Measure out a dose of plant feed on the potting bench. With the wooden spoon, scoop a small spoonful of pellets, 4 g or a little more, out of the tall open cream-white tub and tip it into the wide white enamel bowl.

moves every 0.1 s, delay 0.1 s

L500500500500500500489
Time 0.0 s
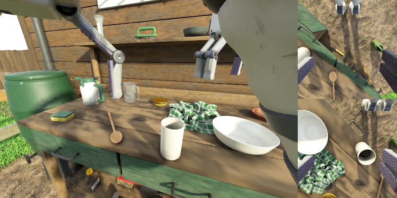C520 R549510320500600500411500455120e518481267 L476511277500600500411500455120e435481231

L500502503
L500506507501500500478
L499513515502500501500
L499520523503500502469
L499527531504501502500
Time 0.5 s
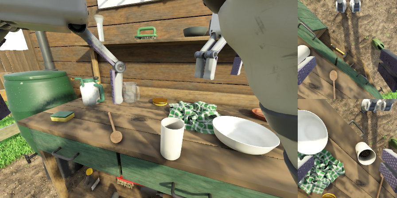C520 R549510320500600500411500455120e518481267 L476516282499600502411500455095e435482233

L498532538505501502488
L497534540506501503500e503514520
L497534541507500503500e504515521
L497534542508500503500e505515520
L497533543508501503500e507515519
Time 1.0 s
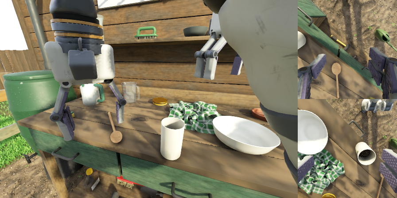C520 R549509320500600500411500455120e518481267 L475533303494599512410500456084e438489243

L496533543508501504500e509516520
L496533544509501504500e509518520
L496532544509501504500
L496533544509501504500
L496529541509501503500
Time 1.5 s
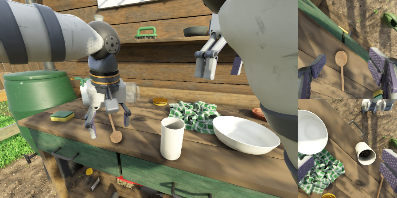C520 R549510320500600500411500455120e518481267 L473550325488596524410499457084e444499254

L496526536508501503500
L497519528507500503500
L498513520505500502500
L499507512
hold
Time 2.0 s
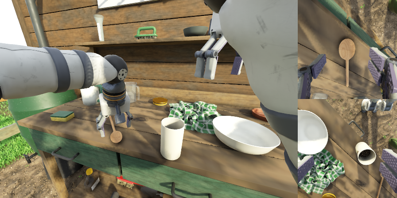C520 R549509320500600500411500455120e518481267 L472560338484593533409500458084e449507260

hold
L500500500501500500500
hold
L500500500
hold
L500502501
L499505502500500500497
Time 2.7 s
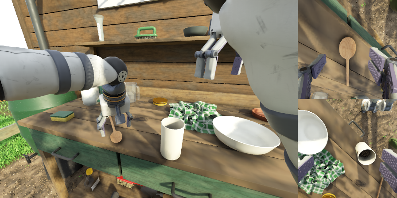C520 R549510320500600500411500455120e518481267 L472560338484593534409500458084e449507260

L498511504
L497516506500500500482
L497521508
L496522509e498515507
L496519508e498515506
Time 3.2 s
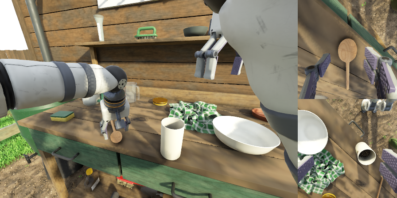C520 R549510320500600500411500455120e518481267 L470567341484593533409500458066e449512262

L497515506
L498511504
L499506502
hold
L500501500
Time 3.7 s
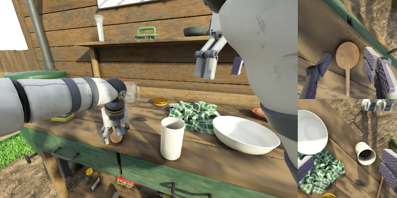C520 R549510320500600500411500455120e518481267 L469573344484593534409500458066e449516264

L500500500500500500460
L500500500500500500460
L500500500500500500460
hold
L500500500500500500460
L500500500500500500490
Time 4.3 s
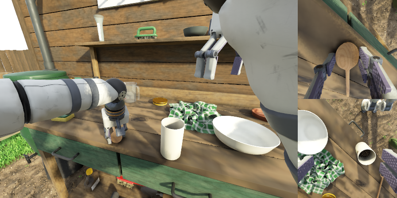C520 R549510320500600500411500455120e518481267 L469574344484593534409500458046e448516264

L500500500500500500490
L500500500500500500490
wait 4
L500498500
L500497500
L500494499500502500500
L500493498500505500500
L500492496501509500500
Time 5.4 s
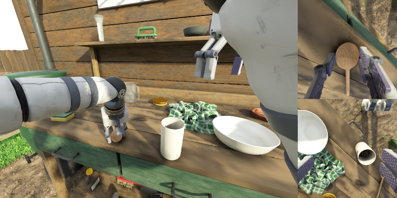C520 R549510320500600500411500455120e518481267 L469572343485593534408500461046e448514263

L500493494501512500500
L500495492500515500500
L501497491499517500500
L504497491499519500500
L507498492500519500500
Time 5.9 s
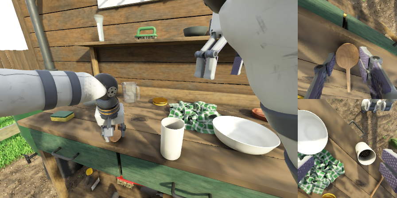C520 R549510320500600500411500455120e518481267 L470569339495593537401500488046e439510260

L511499493500519500500e487503499
L514500495500518500500
L517501497500519500500
L521502498500519499500
L526502500500518499500
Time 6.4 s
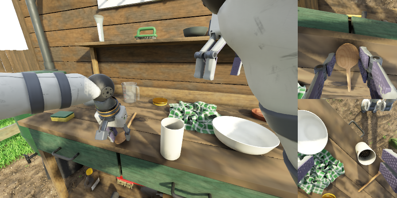C520 R549510320500600500411500455120e518481267 L478569337508593537403500522046e435512260

L527503502500517500500
L525505503500515500500
L521506503500512500500
L515507502500509500500
L509507501501505500500
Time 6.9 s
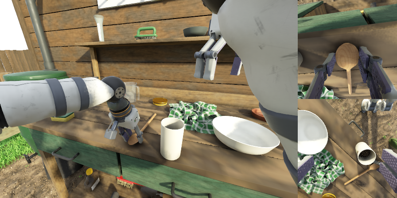C520 R549510320500600500411500455120e518481267 L489572338517593533411500545046e442517263

L504506501
L500504500500500500528
hold
hold
L500500500
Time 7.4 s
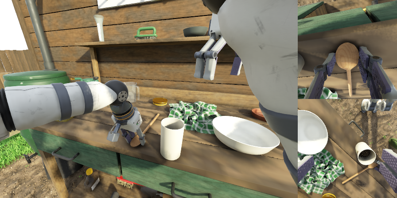C520 R549510320500600500411500455120e518481267 L490574338517593533412500547046e442518264

hold
hold
hold
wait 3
L500496499
R500500500500500500497 L499491499500500500503
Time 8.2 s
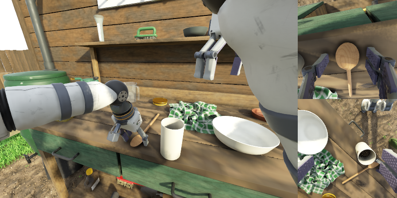C520 R549510320500600500411500455120e518481267 L490573338517593533412500547074e442517263

L499483497
R501501501500499500488 L499478495499500499508e497494497
R505503505500496500500 L499476490498498498500e494491495
R508506510500494500482 L500480485496496496509
R514509515500490500500 L502486478494493493500
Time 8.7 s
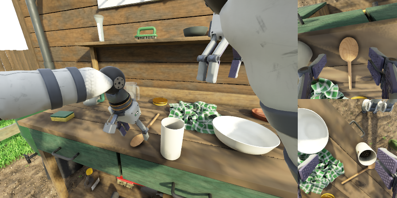C520 R551511322500600500413500450100e520481269 L490563334519593531410504544087e439513261

R518513519500487500491 L503494473492491491506
R522514522501484500500 L505498469491489490500
R524515523501482500491 L506500467490488489505
R525516523501482500500e519502519 L507501467489488488500
R524516523501482499492e518504520 L507500469489488488505
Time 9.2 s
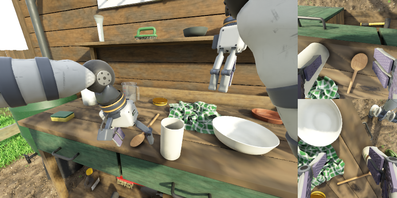C520 R562518333499600499430499428082e530480277 L492561318531592522406525524099e429509256

R522516521501483499500e514507521 L508500471489488488500
R521514519501483500492e514507519 L509499472489489488505
R519514519501483500500 L510499473489489488500
R518514518501483499492 L510499476489488488504
R515514517501483499500 L510499478489488488500e485504493
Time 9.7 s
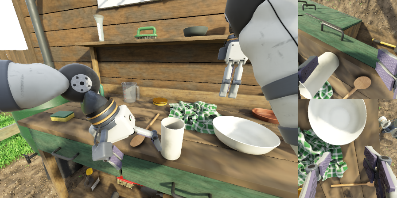C520 R573526343500600500456500410058e538483287 L497560304546588514412547497113e420508250

R512514516501484500493 L510499480489488488505e485506493
R509513516501484500500 L510498483490489488500e487504493
R507514516500484500500 L510500484490489488500e488507495
R504512516501484500497 L510497487490488489500
R501513515501485500500 L509498488489488489500
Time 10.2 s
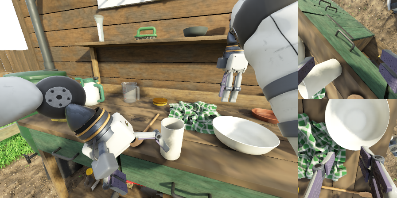C520 R577533351500600499484499401047e546487293 L502560295561579511427561469118e414510247

R498511514501485500500 L509497490490488488500
R495512514500485499500 L509499492490489488500
R492512514500485499500 L508498495490489488500
R489511514501485500500 L507498497490488489500
R486511513501486501500 L507498498490488489500
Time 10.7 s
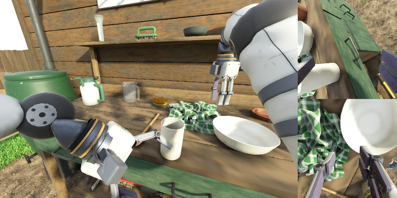C520 R574539358501600500512500401047e547490297 L506558291573567512450566444118e410512245

R484510513501486500500 L507498499491488488500
R482511512500486500500 L505499501491489488500
R479510511500486500500 L504499502490489489500
R477510511500486501500e490509506 L504499504490488489500
R475510510501486500500 L504500506490488488500
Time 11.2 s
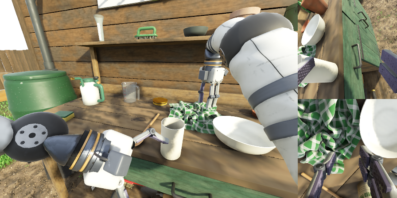C520 R564545365500600500537500407047e544495301 L509558292583553518477561424118e407515244

R473510509501486500500 L502500508491488488500
R471510508500486500500 L500501508491488489500
R470510507500486501500 L499501509491488489500
R467510506500486501500 L499502510490488488500
R466509504500487500500 L498502511490488488500
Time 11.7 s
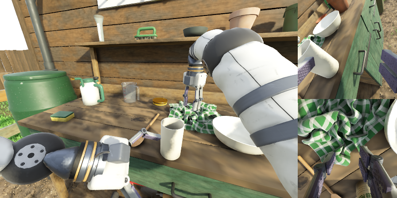C520 R549550369500600500559500419047e538498302 L510558297587540529507548413118e404519244

R464509503500487500500 L497503512490488489500
R463509502500487501500 L495504513491488489500
R463510500500486501500 L494504513491488489500
R463509499500486500500 L493505514491488489500
R462509497501487500500 L492505514490488488500
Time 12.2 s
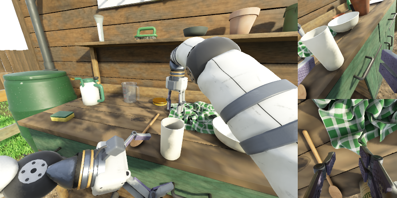C520 R530555370501600500577499436047e530502302 L507560303586528542534528410118e402526245

R461509496500487501500 L491507515490488488500
R461509494500487501500e481507496 L490507514491488489500
R464508494500488501500 L491507513492489490500
R470507494500490500500 L491506511493490492500
R478504496500493500500 L493504509495493494500
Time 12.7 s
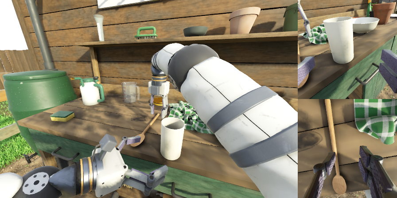C520 R511559367501600500589500454047e522505300 L503564310581520555555505417118e400535244

R486503497500495501500 L496503505496496496500e500503500
R494502499 L498502502498498498500
R498500500
hold
hold
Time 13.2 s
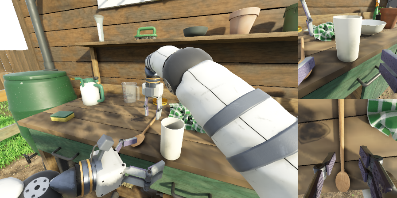C520 R507560366500600500591500458047e520505300 L501565312580519557558500419118e400536244

R500502501500500500496 L503501503
R500504502500500500492 L508502505
R500508504 L513503510
R499512505500500500487 L518504513
R499515507 L523505517
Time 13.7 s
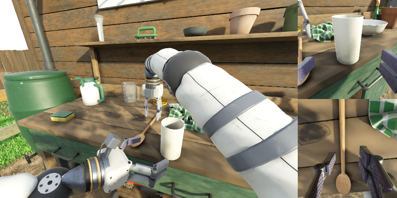C520 R507563368500600500591500458035e520507301 L506566316580519557558500419118e405537249

R498516508500500500494 L526506518500500500490
R498517508 L526506519
R498516507500500500495 L525506518500500500472
R499514506 L522505516
R500512505 L519505513
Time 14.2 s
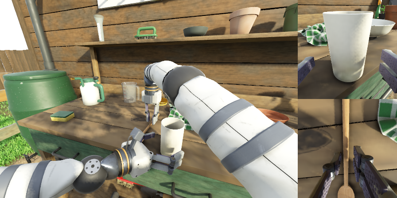C520 R506572371500600500591500458024e521514305 L519569325580519557558500418114e417540259

R500510503 L514503510
R499508501 L510502507
R499505500 L506501504
L504501502
R500501500 L501501502
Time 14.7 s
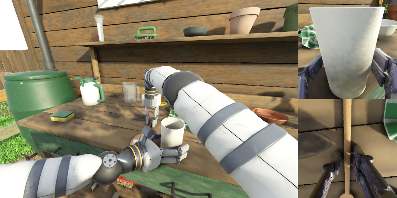C520 R506575372500600500591500458024e521516306 L525570328580519557558500419090e423541262

hold
hold
R500500500500500500476 L500500500500500500477
hold
hold
hold
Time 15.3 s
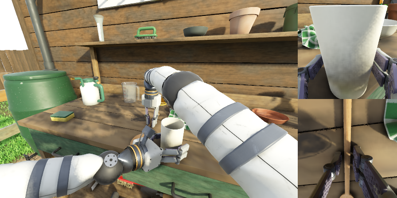C520 R506575372500600500591500458011e521516306 L525570329580519557558500419089e423541262

hold
hold
hold
hold
hold
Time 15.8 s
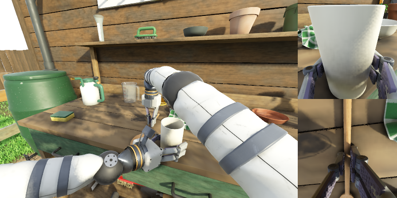C520 R506575372500600500591500458010e521516306 L525570329580519557558501419072e423541262

hold
R501496499 L500498500
R502492499 L500495500
R504485498500501499500 L500491500
R506480496501502499500 L499490500
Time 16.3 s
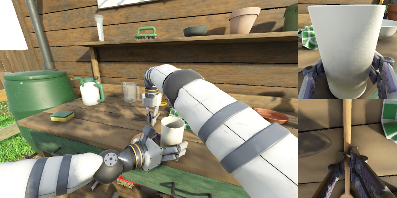C520 R507572372500600500591500458010e522514306 L525568328580519557558500419072e423540262

R510474494501506499500 L498489502501499502500
R513470493501510499500 L497490504502499503500
R517468493502514498500e499481488 L497493507503500505500
R519468492502516498500e499481486 L497497509504500506500
R520468490502517498500e499481486 L496498509504500507500
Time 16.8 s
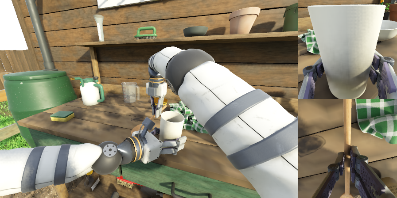C520 R514557368503600504581500441010e521504299 L523564331578522558558507419072e424533262

R520469490502518498500 L496498509504500507500
R521468489502519497500 L495498510504500507500
R521471488502518496500 L496500510504499507500
R523471488502518497500 L496499510505500508500
R523472487501518497500 L496498510505500508500
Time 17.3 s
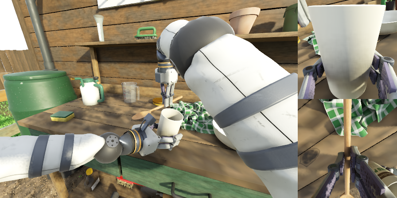C520 R525541363509599506557500418010e522495292 L521564336575527560556521420072e428527262

R523473486501518497500 L495498511504500508500
R522475485501518496500 L495498512504499507500
R523476484501518496500 L494498512505499508500
R524477484500519496500 L494498513505500508500
R524480483500519497500 L494498514505500509500
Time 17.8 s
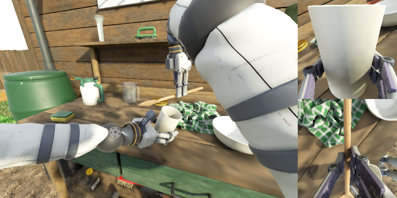C520 R537528355516599504527500404010e524489287 L519563343571532563552536423072e432523263

R524484483500518496500 L494498514505500509500
R524486481500518496500e498496493 L493497515506499509500
R524488480500518496500 L493498516506499509500
R524492480500518496500 L493499517506500510500
R524496480499518496500 L492499518506500511500
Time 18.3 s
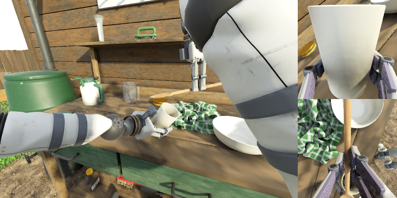C520 R550521345523597499494500400010e523486283 L515563351565537566545552427072e437520263

R524501479499518497500 L491499520506500511500
R525504478499518496500 L491499521507499511500
R525509478498518496500e493502497 L491500520507499511500
R523512479498518496500 L492499519506499510500
R516513483497516495500 L493500516505499508500
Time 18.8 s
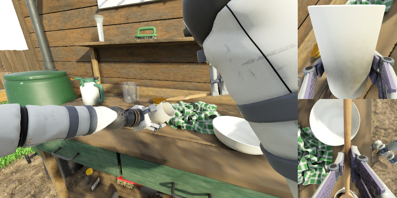C520 R562524334526596489462500407010e521486280 L511563362557541571533567434072e444521265

R510512487497513494500 L495500512504500507500
R502509494496509494500 L496500507502500504500
R496506499496505494500 L498499505501500502500
R493503503497502495500 L499500502501499501500
R493500503498501496500
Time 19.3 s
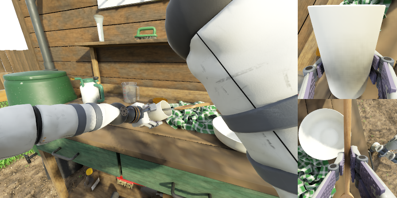C520 R563528331534592479449499414010e517490282 L509563366554542573529572437072e447522266

R496500502
R499500501 L500499500
hold
hold
hold
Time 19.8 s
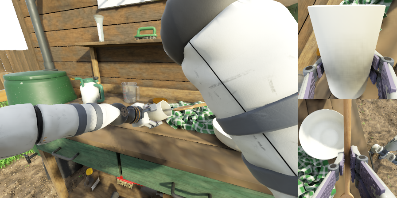C520 R562528331535591478449499414010e517490283 L509563366554542573529572437072e448522266

hold
R499500500
R497500502500500499500
R493500504499500497500 L500499499
R488500506498500495500 L500499499500500501500
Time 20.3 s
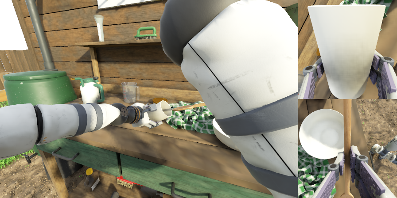C520 R561528332537590478449500414010e516491283 L509563365554542573529572437072e447522266

R483501509497499494500 L500498499499500502500
R479502511496499493500 L501498499499499502500
R478503513496500493500
R479504512496500493500 L501500500500500501500
R482506511497500495500 L500499500500500501500
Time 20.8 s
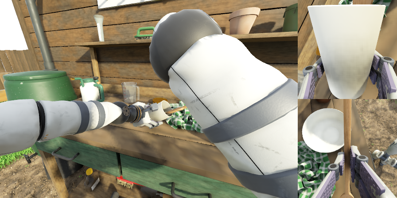C520 R551529338548583472449500414010e513498289 L510563365552544573527572437072e449520265

R484508509498500497500
R486509508499500498500
R486510508
R487511508
R489511506
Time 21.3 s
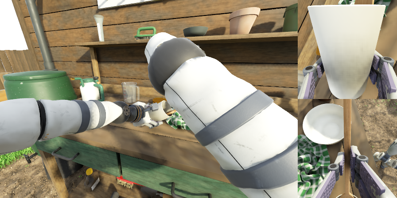C520 R543534343552580471450501414010e513504294 L510563365552544573527572437072e450519265

R491511505501500502500
R494510503502500504500
R498508501503500506500
R501505499504500507500
R504503497505500508500
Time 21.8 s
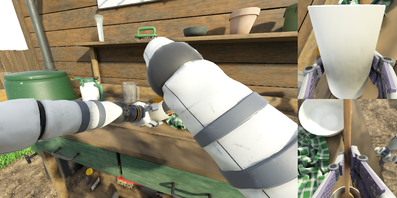C520 R541539344546585474449500414010e513503293 L510562365552544573527572437072e450520265

R507499496505500508500
R509495495504500506500
R510491494502500504500
R511489493501500502500
R513489492501500502500
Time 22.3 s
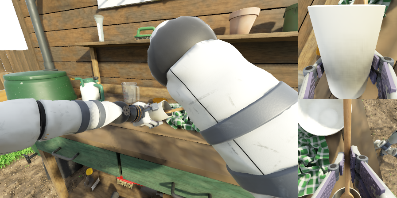C520 R545536341537590479449500414010e513497288 L510562365552544573527572437072e450519265

R513492492502500503500
R512498493503500505500
R512505493505500507500
R512511493506500510500e501490488
R511514493507500512500
